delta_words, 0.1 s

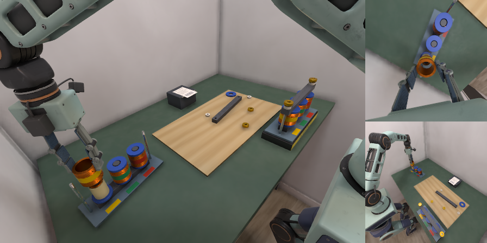R -275 307 294, 0 100 0, 100 0 3, 57. Base. Camera 1276, -5 57 82, 100 9 0

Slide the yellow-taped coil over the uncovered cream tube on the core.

R right 1 down 5 away 1 tipaway 0 close 8 B500500500
